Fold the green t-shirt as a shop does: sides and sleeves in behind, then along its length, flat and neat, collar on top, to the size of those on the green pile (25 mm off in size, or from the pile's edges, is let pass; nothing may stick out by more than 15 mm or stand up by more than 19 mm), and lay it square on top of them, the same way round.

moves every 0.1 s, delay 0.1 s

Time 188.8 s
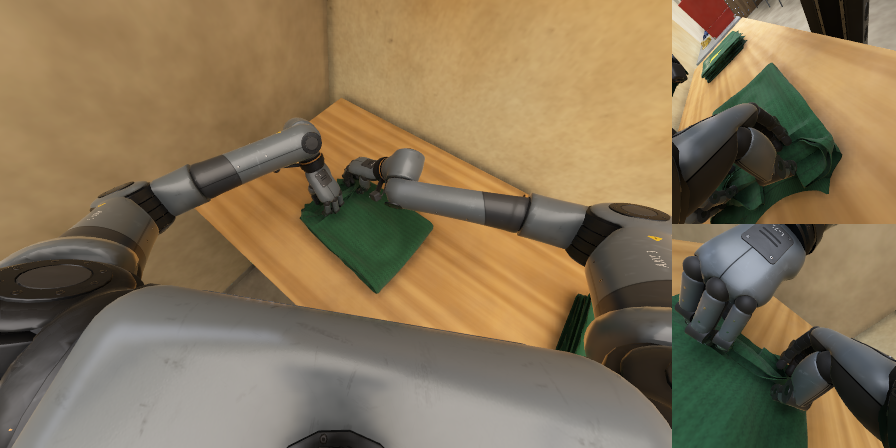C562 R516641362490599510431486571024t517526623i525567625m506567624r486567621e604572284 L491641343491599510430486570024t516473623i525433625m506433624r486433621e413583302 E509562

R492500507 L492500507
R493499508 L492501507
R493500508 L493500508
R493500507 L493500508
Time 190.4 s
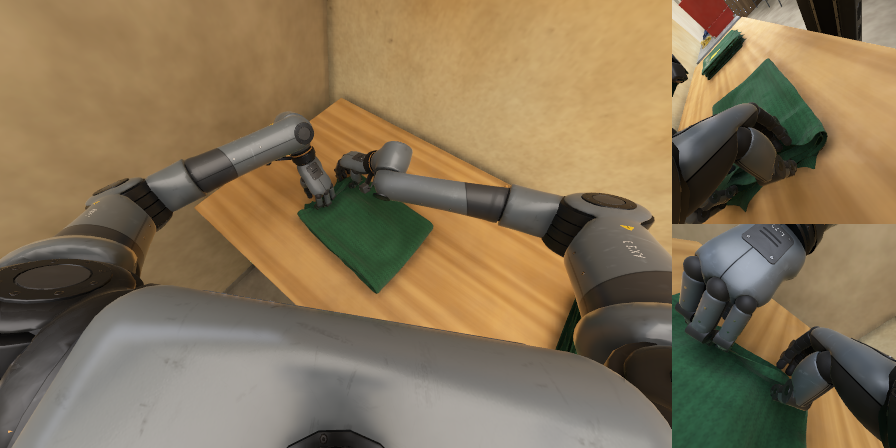C562 R511642368490599510431486571024t517526623i525567625m506567624r486567621e597573289 L485641349491599510430486571024t516473623i525433625m506433624r486433621e412582303 E509562

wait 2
R495500505 L496500504
R490501510 L492500508
R487501511e486497511 L490500509
R488501510 L491501509499499500500
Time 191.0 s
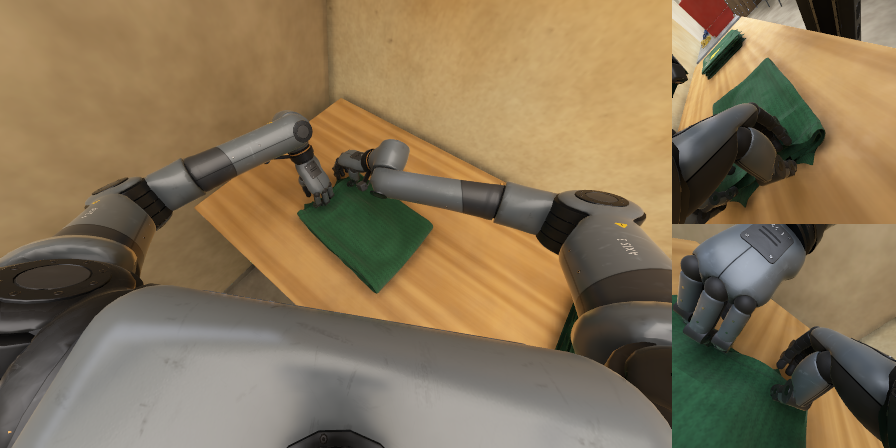C562 R509642370490599510431486571024t517526623i525567625m506567624r486567621e594573291 L483641351491599510430486570024t516473623i525433625m506433624r486433621e412581303 E509562

R490500510 L492501508
R491500509 L493500507
R493499508 L494500507
R493500507 L494500506
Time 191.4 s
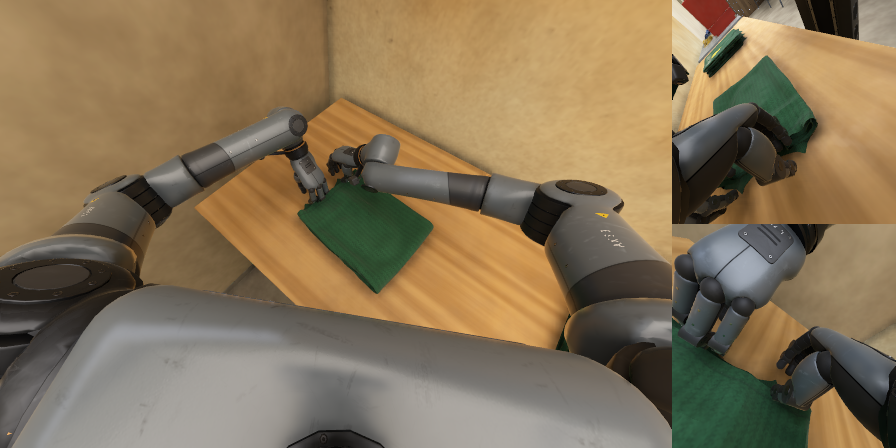C562 R504642375490599510431486571024t517526623i525567625m506567624r486567621e589572294 L480642354490599509430487570024t516473623i525433625m506433624r486433621e412581304 E509562

R493500507 L494500505
R495500507 L494500505
R496499505500499501500 L496500504
R498499503 L496499503
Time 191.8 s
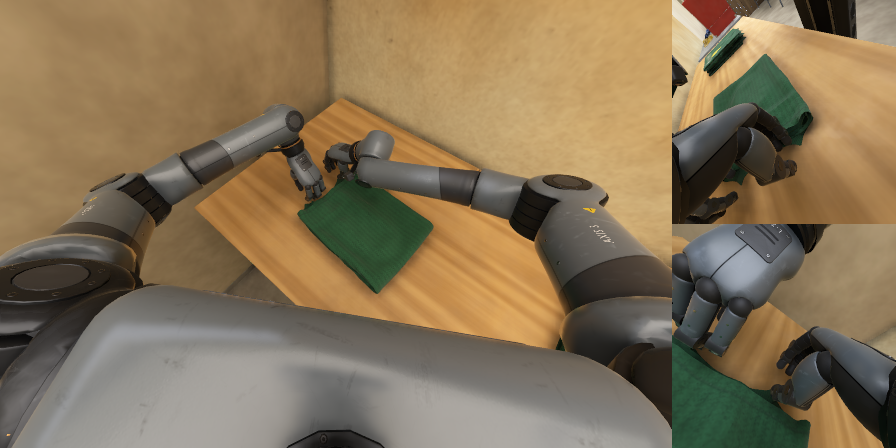C562 R501642378490599510431486571024t517526623i525567625m506567624r486567621e585572296 L477642357490599509430487570024t516473623i525433625m506433624r486433621e412580304 E509562

R499498503500500499500 L497497503500499500500
R499496502 L497495503499498500500
R499491502499500499500 L496491502499497499500
R500487503 L496488501499497498500
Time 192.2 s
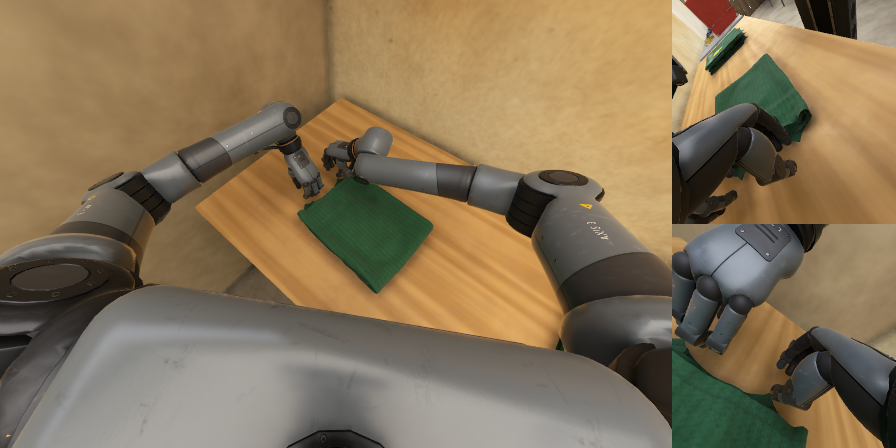C562 R500641379490599510431486571024t517526623i525567625m506567624r486567621e583570298 L476641358490599508429487569024t516473623i525433625m506433624r486433621e412579305 E509562

R500485502 L496485500499497499500
R500483502499500499500 L496483500499497499500
R501480502 L497481500498497499500
R501481502499500499500 L498482500498498499500e495491501
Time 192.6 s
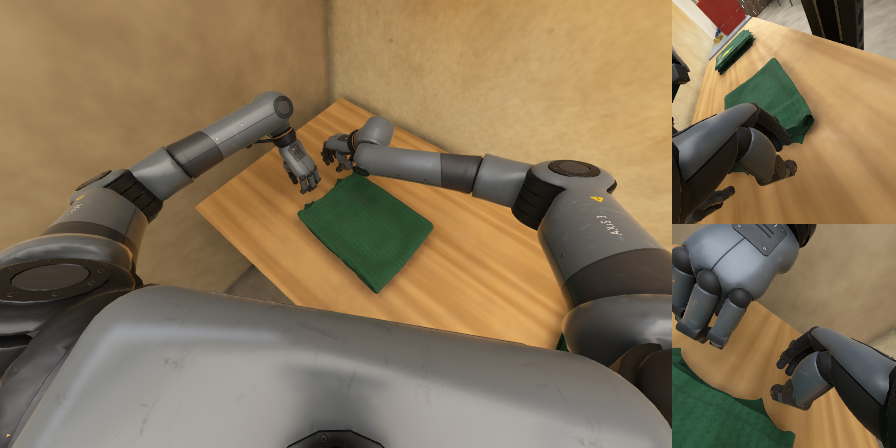C562 R500635380491599508430488571024t517526623i525567625m506567624r486567621e584566299 L474634358492599507425490566024t516473623i525433625m506433624r486433621e409577304 E509562

R500488501 L499489500
hold
hold
L500500500
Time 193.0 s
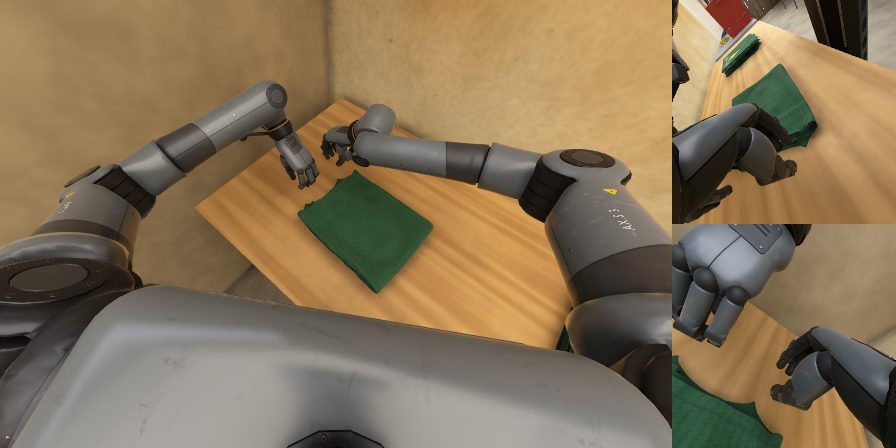C562 R500630381492599508430489571024t517526623i525567625m506567624r486567621e585563300 L473630358493600505424491565024t516473623i525433625m506433624r486433621e408575304 E509562

B500500501
B498500507
B494500517
B489500530
R498499498 L497499498 B485499541
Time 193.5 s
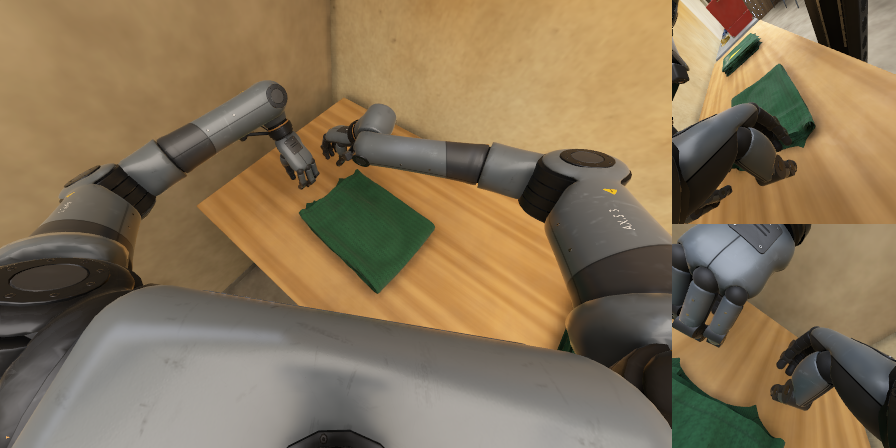C562 R500630381492599507430489571024t517526623i525567625m506567624r486567621e584563299 L473630358493600505424491565024t516473623i525433625m506433624r486433621e408575304 E509562

L497499498501499499500 B482499551
R498499499 B479499559
B476499566
R499499499 L500499499 B474498571
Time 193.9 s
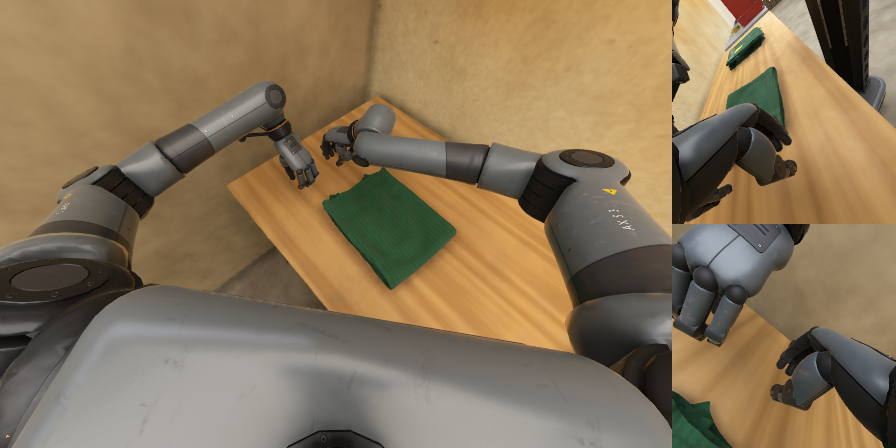C562 R500630381492599507430489571024t517526623i525567625m506567624r486567621e585563300 L473630358493600505424492564024t516473623i525433625m506433624r486433621e408575304 E509562

B473498575
B473498577
B472498576
B473498574
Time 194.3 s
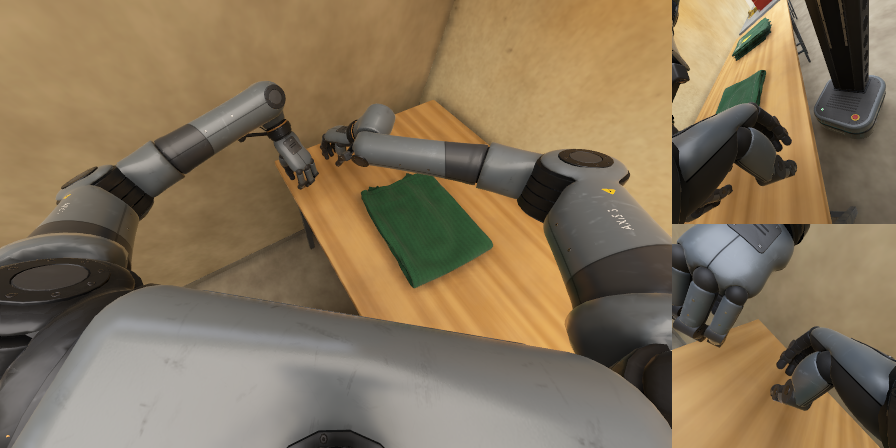C562 R500630381492599507430489571024t517526623i525567625m506567624r486567621e584563300 L473630358494600505424492564024t516473623i525433625m506433624r486433621e408575304 E509562

B474498571
B476498565
B478498557
B482499548
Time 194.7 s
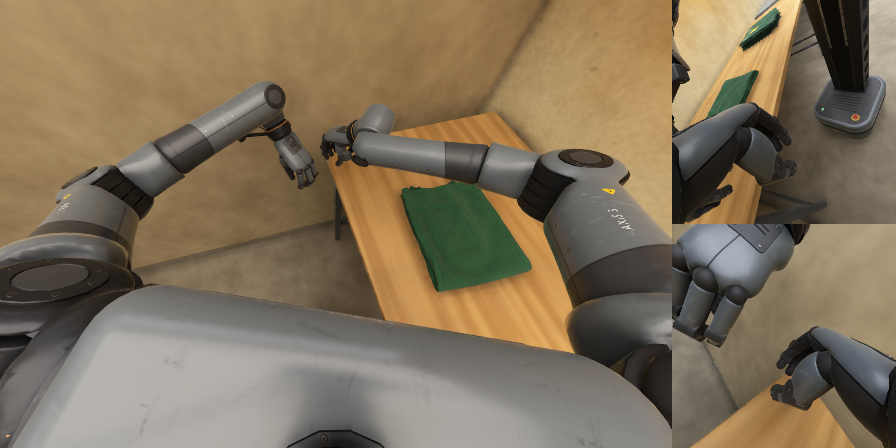C562 R500630381492599508430489571024t517526623i525567625m506567624r486567621e584563300 L473630358494600505424492564024t516473623i525433625m506433624r486433621e408575304 E509562

R502500501 B486499538
R503501501 L502500501 B490499528
B494499517
R502501501 L502500501 B497499506
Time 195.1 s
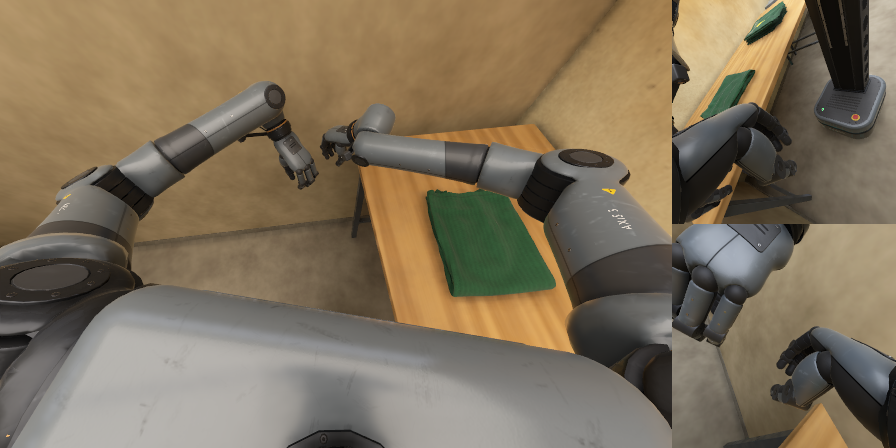C562 R500629381492599508430489571024t517526623i525567625m506567624r486567621e585563300 L473629358494600506424492564024t516473623i525433625m506433624r486433621e408575304 E509562

R502500501 B495499493
B490500479
R501499498 L501499499 B483500462
R502498497 L502498497 B476501449
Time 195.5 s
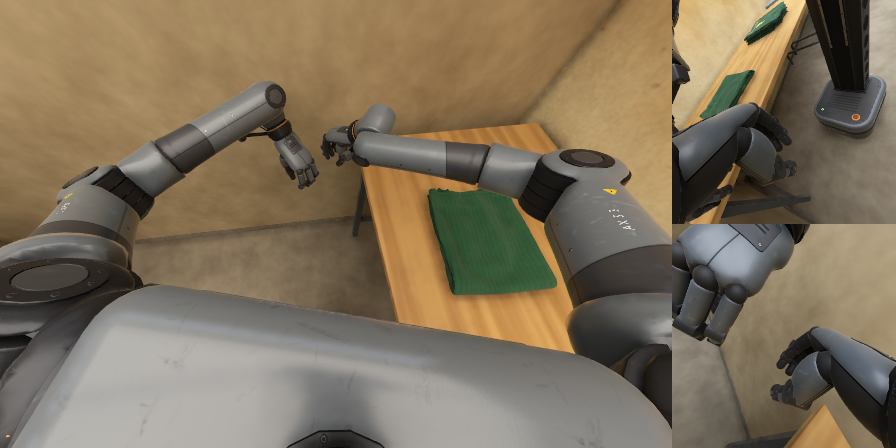C562 R501630380492599507430490571024t517526623i525567625m506567624r486567621e585563299 L473630358494600505424492564024t516473623i525433625m506433624r486433621e408575303 E509562

L502498497500501501500 B471501438
R502498498 L502499498 B468502430
L501500500500500500500 B465502424
B464503422
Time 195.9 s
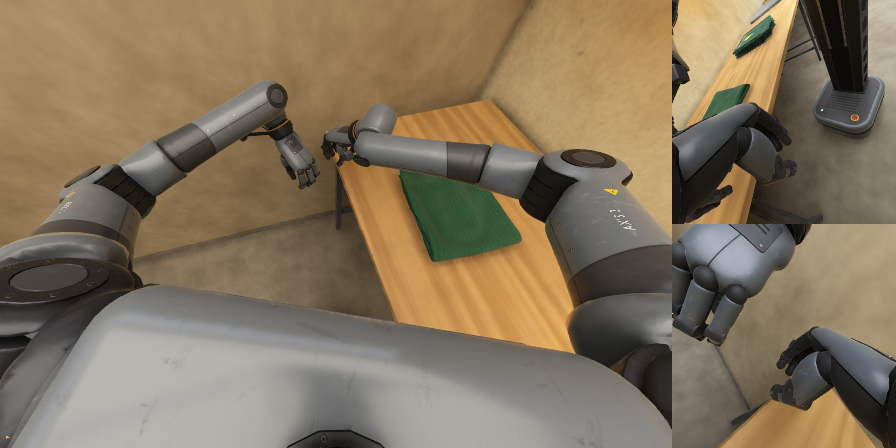C562 R501630381492599508430489571024t517526623i525567625m506567624r486567621e585563300 L474629358493600505424491565024t516473623i525433625m506433624r486433621e408575304 E509562

B464503423
R500499499 B466503428
R500500500 B469502436
B473502445
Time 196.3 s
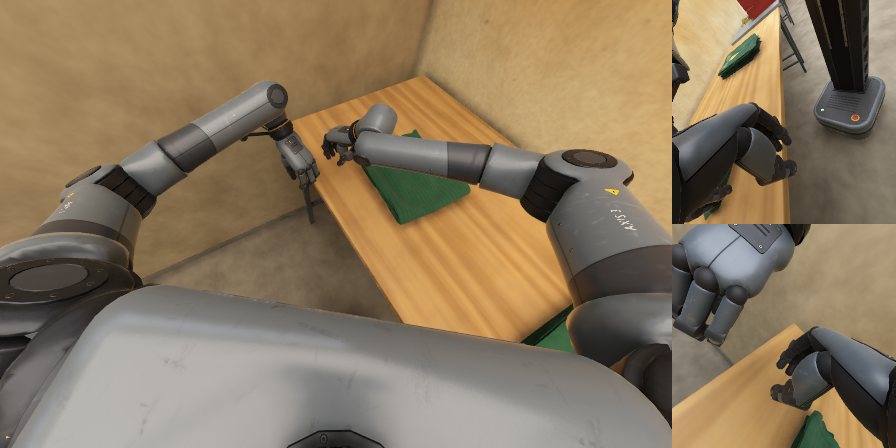C562 R501629381492599508430489571024t517526623i525567625m506567624r486567621e585563300 L474629358493600505424491564024t516473623i525433625m506433624r486433621e408575305 E509562

R498501501 L498501501 B479501457
R498501501 B485501471
L498501501 B492501485
R498501501
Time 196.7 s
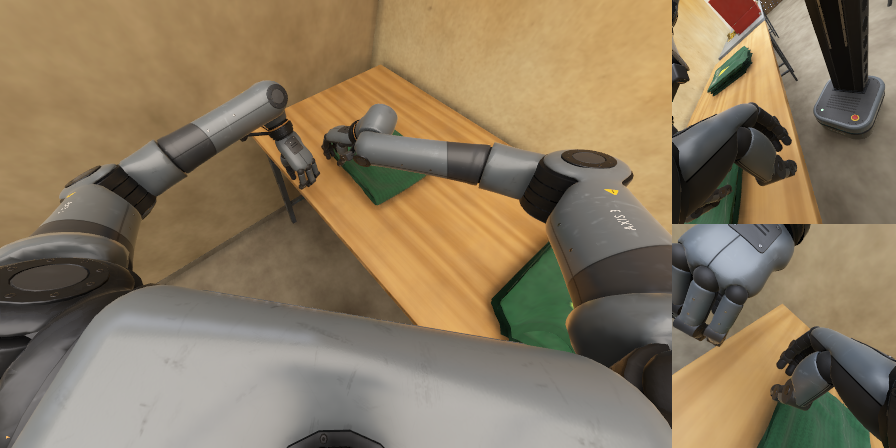C562 R501629381492599508430489571024t517526623i525567625m506567624r486567621e585563300 L474629358493600505424491564024t516473623i525433625m506433624r486433621e408575305 E509562

hold
L499500501
hold
hold
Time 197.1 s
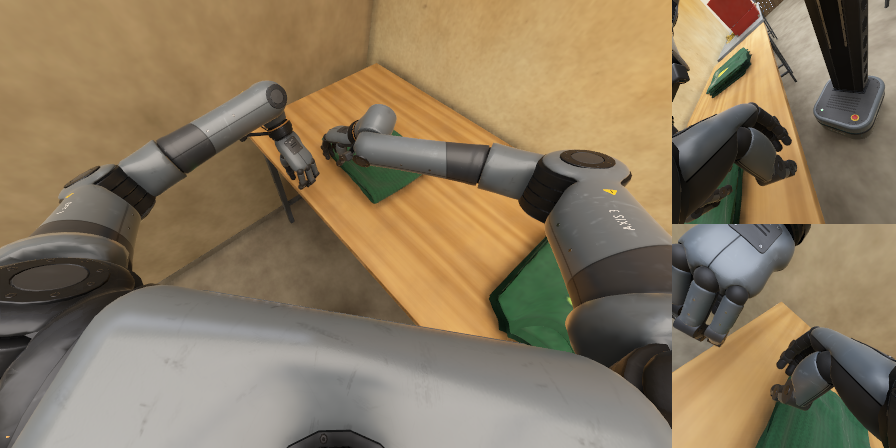C562 R501630380492599507430489571024t517526623i525567625m506567624r486567621e585563299 L473630358493600505424492564024t516473623i525433625m506433624r486433621e408575304 E509562

hold
hold
hold
R509498501t500494500i501506500m500506500r499506500 L506498500500493499500t500506500i501494500m500495500r499494500
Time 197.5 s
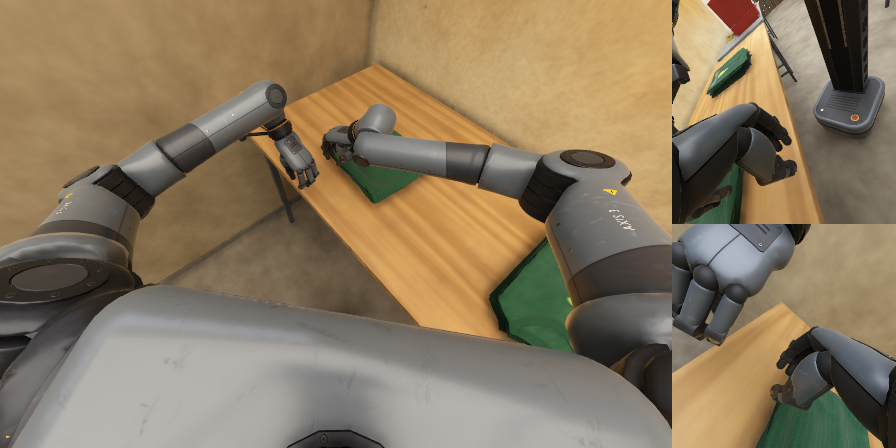C562 R501630381492599508430489571024t517526623i525567625m506567624r486567621e585563300 L473629358493600505424492564024t516473623i525433625m506433624r486433621e408575304 E509562

R519496501500501500500t500491500i501509500m500509500r499509500 L512496500500486499500t500509500i501491500m500491500r499491500
R523495501 L514495499500484499500
R523496501501501501500 L514496499500484499500
R522496502i500501500 L514497499500484498500
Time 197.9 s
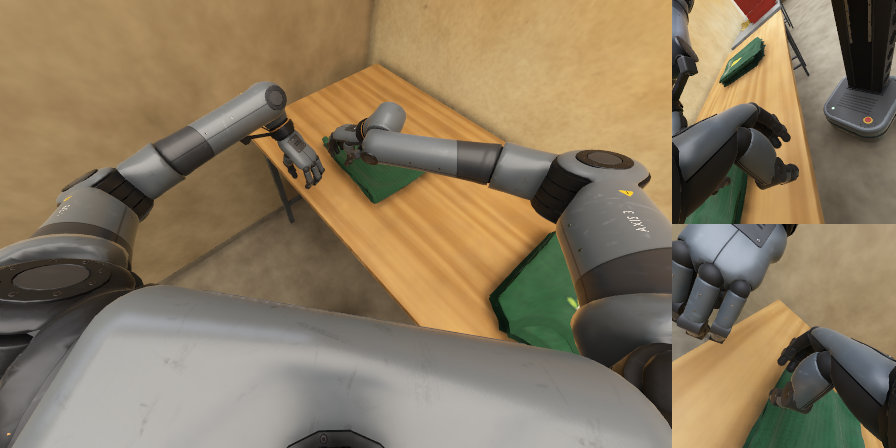C562 R507628381492599508431489572039t517519623i526575625m506575625r485575621e589561298 L477628358494600504414493551039t516480623i526426625m506425624r485425621e407576303 E509562

R521496501500501500500 L514496500500484498500
R521496501 L513496500500484498500
R521497501500501500500 L514497500500484499500
R521497502500502501500 L515497499500484499500
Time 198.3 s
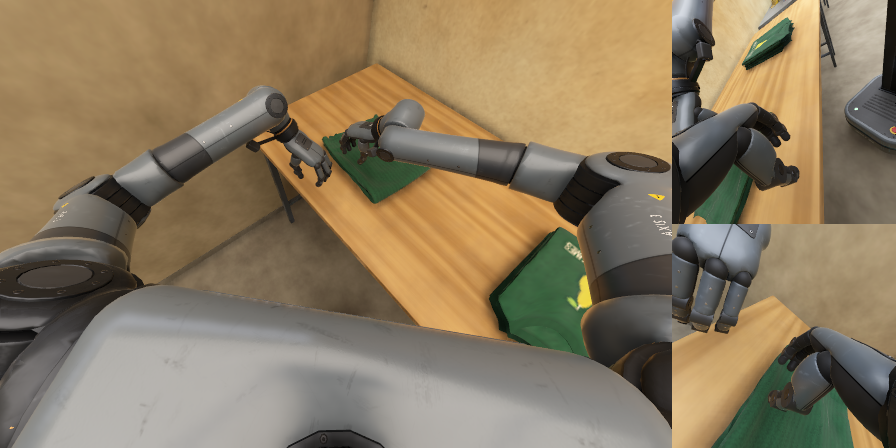C562 R517627382492599509432488572042t517517623i526576625m506576625r485576621e595560295 L484627358495600502404495528041t516482623i526424625m506424624r485424621e405578300 E509562

R521497502 L515498498500484498500
R521497501500501500500e510492495 L514498499500484498500
R521497501501501500500e510492495 L514498499500484498500
R520498501 L514498499500484499500
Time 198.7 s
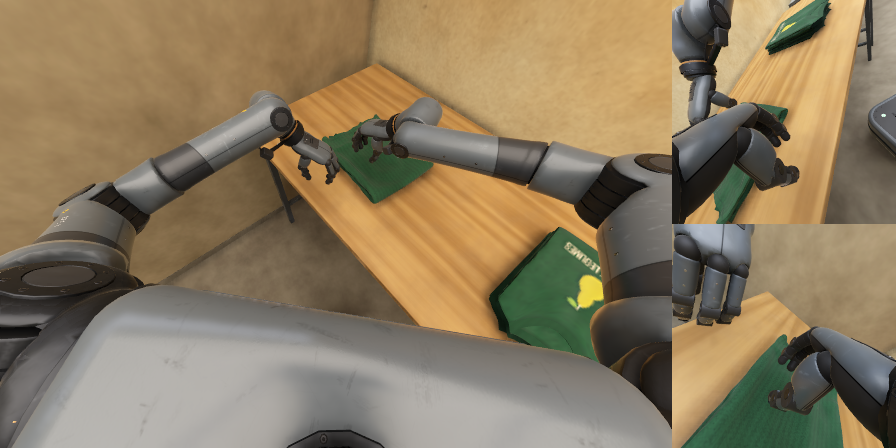C562 R526625383491599509434487574042t517517623i526576625m506576625r485576621e600557292 L490625357497600501400497504041t516482623i526424625m506424624r485424621e405580298 E509562

R521499501500501500500 L514498499500484499500
R521499501 L514499499500484499500
R520500500500501501500 L514501498500484499500
R520500501 L515501498501483499500
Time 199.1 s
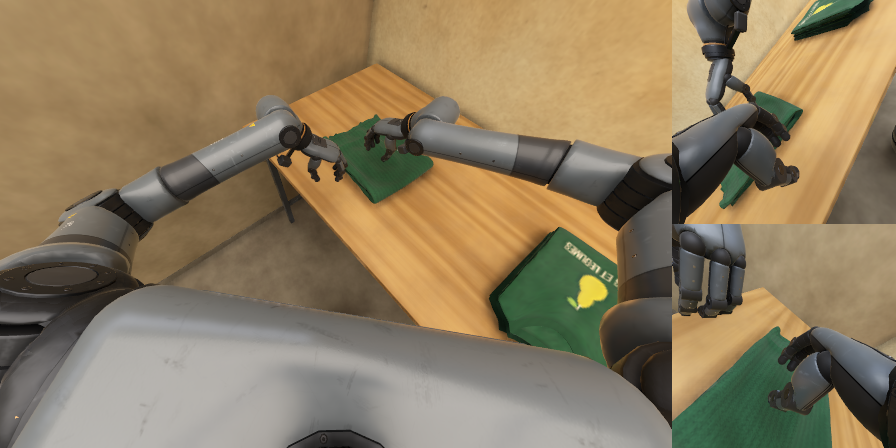C562 R535625383491599510435487574042t517517623i526576625m506576625r485576621e604555290 L496625357499600500402499479041t516482623i526424625m506424624r485424621e405582297 E509562

R521500501501501500500 L515500498501483499500
R522499501501502500500 L515500498501483499500
R521500500 L517500498501483499500
R522500500500501500500 L517500497502483499500
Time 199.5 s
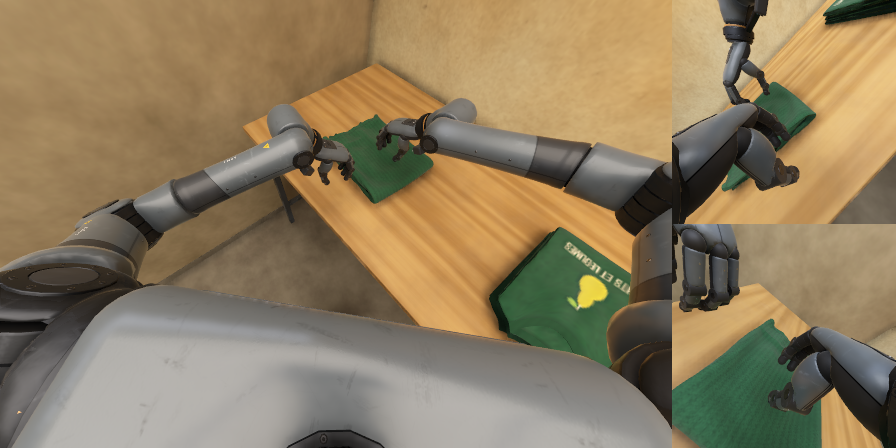C562 R544625383491599511436485576042t517517623i526576625m506576625r485576621e608554286 L503625356500600501411501455041t516482623i526424625m506424624r485424621e408587295 E509562

R522501500500501500500 L517500497502483499500
R522501500500502501500 L517500497501483499500
R522500500e506496494 L517501497501483499500
R522500500501501500500e506495494 L516500498502483499500
